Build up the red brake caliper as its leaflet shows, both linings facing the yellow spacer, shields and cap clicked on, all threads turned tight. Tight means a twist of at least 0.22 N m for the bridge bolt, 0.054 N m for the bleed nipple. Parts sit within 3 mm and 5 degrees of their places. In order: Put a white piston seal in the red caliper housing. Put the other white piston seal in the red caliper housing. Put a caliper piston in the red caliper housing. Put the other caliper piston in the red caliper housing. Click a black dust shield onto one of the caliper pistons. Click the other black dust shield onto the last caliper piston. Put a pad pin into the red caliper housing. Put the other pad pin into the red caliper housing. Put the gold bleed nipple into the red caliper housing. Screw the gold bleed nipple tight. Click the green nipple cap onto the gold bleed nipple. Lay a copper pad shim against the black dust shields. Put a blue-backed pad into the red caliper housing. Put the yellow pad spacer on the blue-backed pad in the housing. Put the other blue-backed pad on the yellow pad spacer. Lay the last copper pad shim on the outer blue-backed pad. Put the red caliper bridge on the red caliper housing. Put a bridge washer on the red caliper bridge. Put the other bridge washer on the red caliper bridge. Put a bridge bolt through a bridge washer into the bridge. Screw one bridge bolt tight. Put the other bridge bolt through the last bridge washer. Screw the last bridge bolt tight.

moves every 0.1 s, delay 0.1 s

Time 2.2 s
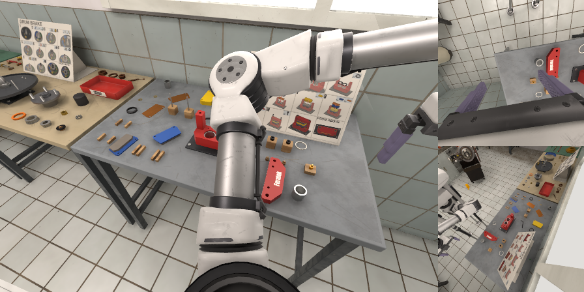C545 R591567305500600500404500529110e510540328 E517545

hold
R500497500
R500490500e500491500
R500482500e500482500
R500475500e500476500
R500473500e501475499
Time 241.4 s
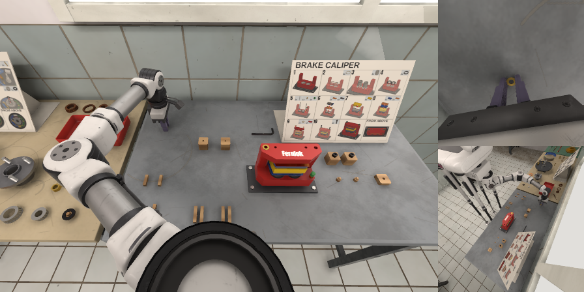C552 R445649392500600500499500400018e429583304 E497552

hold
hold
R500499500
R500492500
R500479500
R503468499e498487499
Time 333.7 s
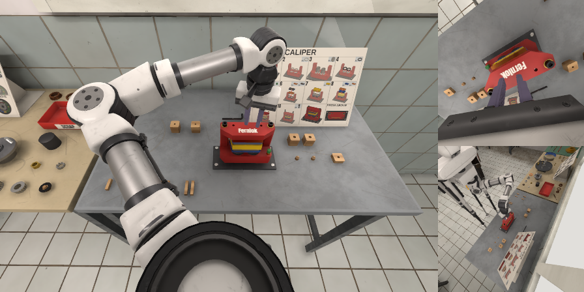C552 R526606356499600500404499529024e444562321 E497552

B481476501
B487484500
B494492499
R499501501
hold
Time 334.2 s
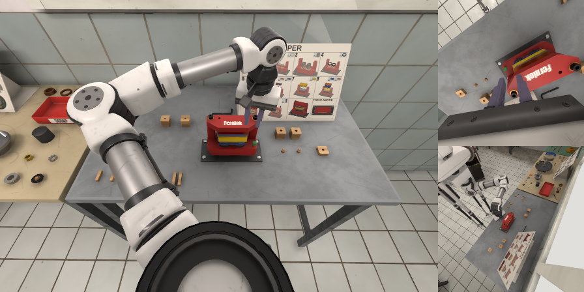C552 R526606356499600500404499529024e445561319 E497552

hold
hold
hold
R496494509500497500500
R490490520500492500500
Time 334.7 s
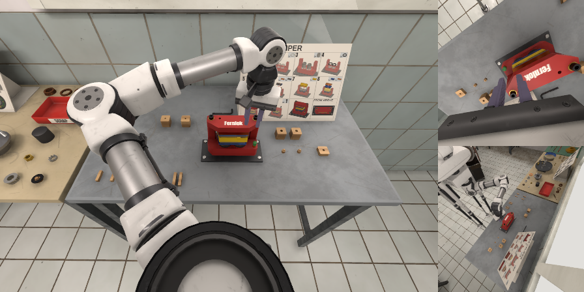C552 R526606356499600499404500529024e446562319 E497552

R483495537500478500500
R477506550500464500500
R474515554501454501500
R475520550501450501500
R478524545501448500500
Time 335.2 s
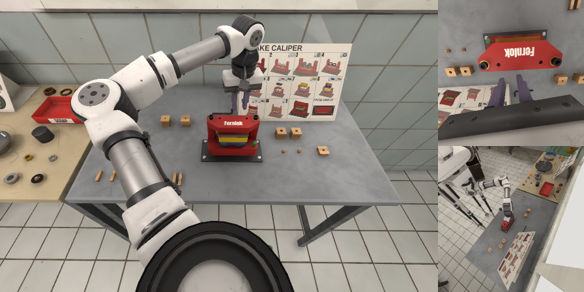C552 R518607375500600499401500484024e448560320 E497552

R480527543501448500500
R481531541501448500500
R482535541501448501500
R480540542501449501500
R480544542501453500500
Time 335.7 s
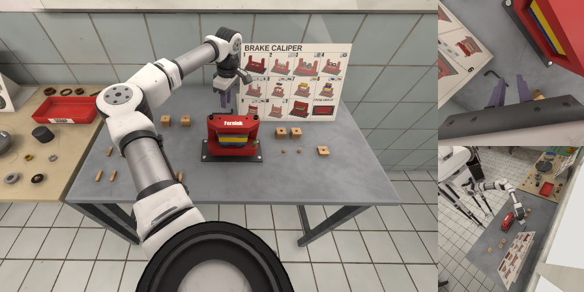C552 R506623399500600499460499408024e453566325 E497552

R483543535501467500500
R488537525501482500500
R495522513501493501500
R498509504
hold
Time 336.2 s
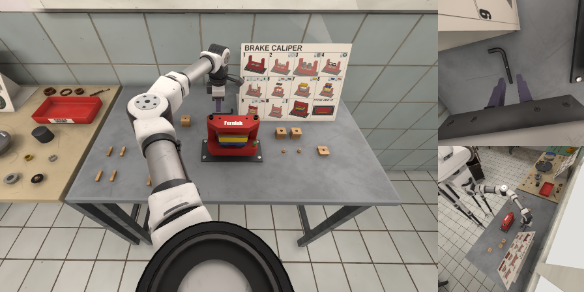C552 R500639412500600499500499400024e463575330 E497552

hold
hold
hold
R502511502
R503521504500501500500
R502526504
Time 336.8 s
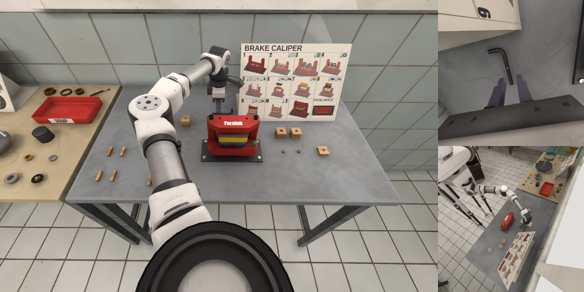C552 R500642412500600500500500400024e463576331 E497552

R501520502
R500512500
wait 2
R500502500500500500476
hold
R500503500
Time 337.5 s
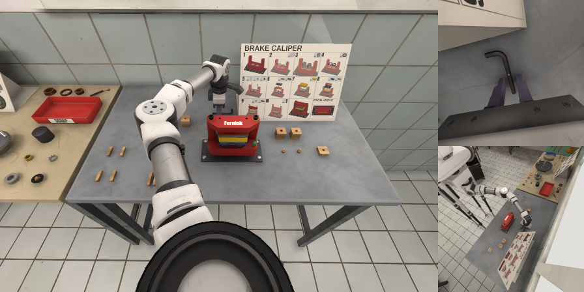C552 R501648413500600500499500400024e465580331 E497552

hold
hold
hold
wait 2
R500497500
R500490500
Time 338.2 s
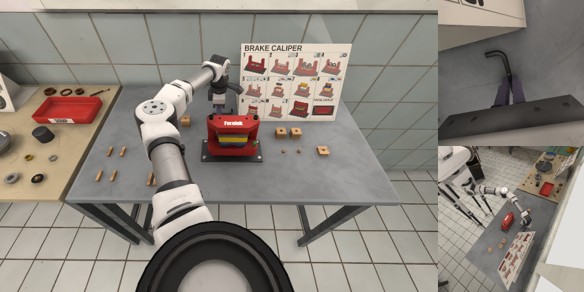C552 R501648413500600500500500400008e465580331 E497552

R500477500
R500465500500501500500
R500450498500506500500
R500440496500514500500
R498438488500528500500
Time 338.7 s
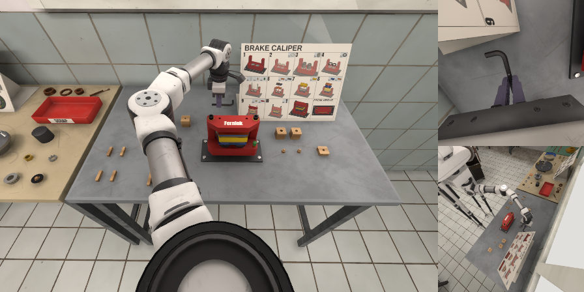C552 R501632412500600500494500400008e463573331 E497552

R497444481499541500500
R496452474499548500500
R495458470499549500500e477484485
R494462467499544500500
R495466468499535500500
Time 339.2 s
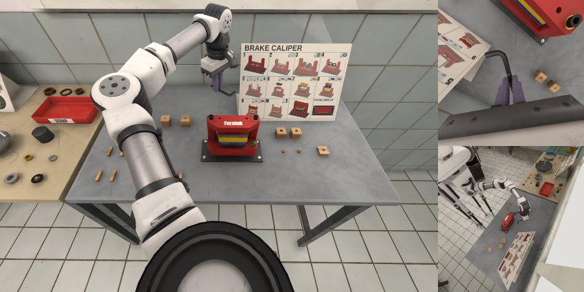C552 R499608402499600501434500425008e454560325 E497552

R497479479499521500500
R499492492
hold
hold
hold
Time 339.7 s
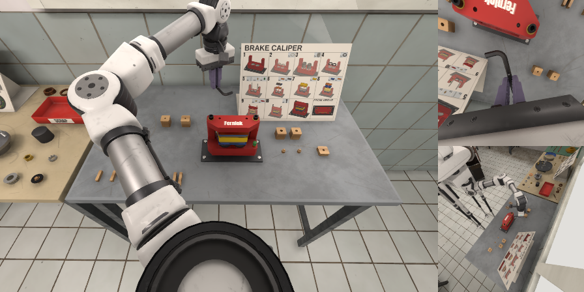C552 R498599394499600500413499451008e449556320 E497552

hold
B497499500
B487494500
B472486500
B458479500
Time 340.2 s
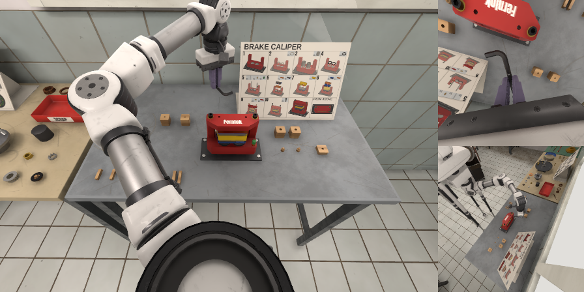C552 R498599394500600499413499450008e449556321 E497552

B449475500
B447474500
B451476501
B460480501
B473487500
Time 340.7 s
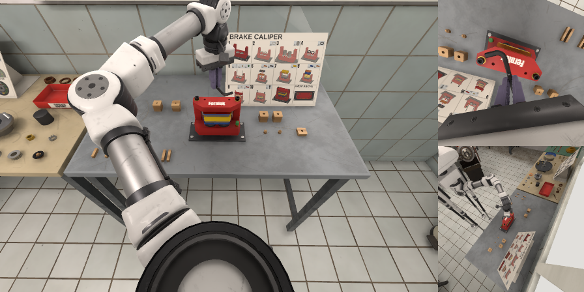C552 R498599394499600500413499450008e447556323 E497552

B488494500
hold
hold
hold
hold
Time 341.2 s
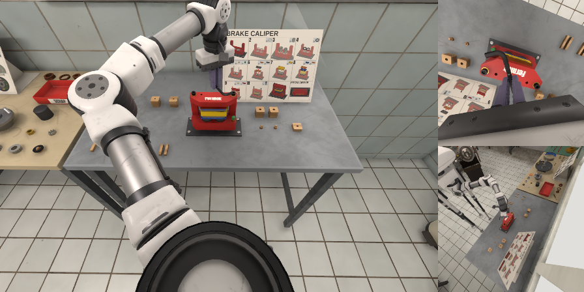C552 R498599394500600500413499450008e449556320 E497552

hold
R500500500
hold
hold
hold
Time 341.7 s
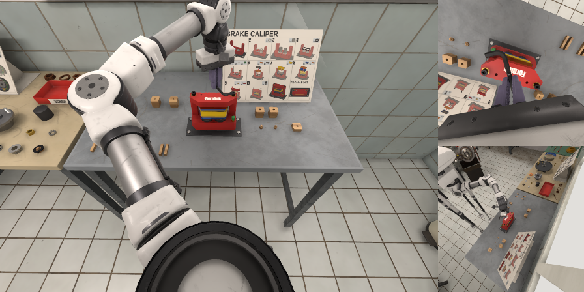C552 R498599394499600500413499450008e449556320 E497552

hold
R499499495500503500500
R498499489500507500500
R498505483500517500500
R497513479500526500500
R497519477499532500500
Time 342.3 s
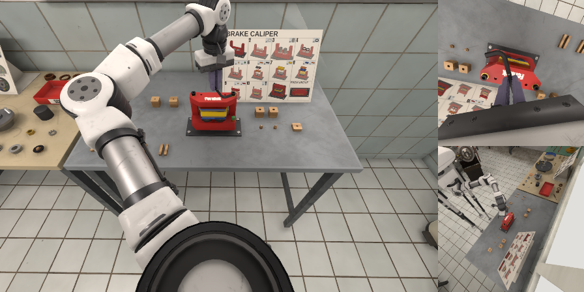C552 R497599390499600500408500460008e445557318 E497552

R500519477500531498500
R519513486502517490500
R541505497503501480500
R556497503502492473500
R560491504501488470500
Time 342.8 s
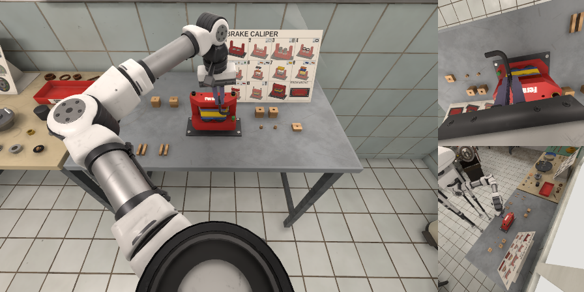C552 R504606382513599503401513496008e439565314 E497552

R562482504499486467500
R562474504497484465500
R560466504495482463500
R557459505492481462500
R550451506489481460500
